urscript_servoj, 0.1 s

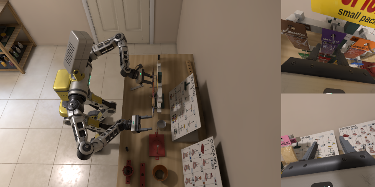R joints 97 72 -123 124 -43 -66 -56, 531 -308 234, 97 -4 26, -4 -100 0, 72. L joints 106 24 -100 110 39 -80 -86, 553 37 230, 88 -3 -47, -3 -100 0, 49. Torso joints 280. Base. Camera 509 -838 1402, -3 54 -84, 100 0 -4
servoj([1.6985, 1.2605, -2.1471, 2.1591, -0.7449, -1.1572, -0.9776]) # right
rq_move(87) # right
servoj([1.8437, 0.4152, -1.7482, 1.9225, 0.6886, -1.3884, -1.5027]) # left
rq_move(140) # left
set_torso([0.280])
set_base([0.000, 0.000, 0.0000])

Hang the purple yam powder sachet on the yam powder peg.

servoj([1.8366, 0.4135, -1.7527, 1.9131, 0.6801, -1.3801, -1.5031]) # left
rq_move(144) # left
set_base([0.000, 0.000, 0.0003])
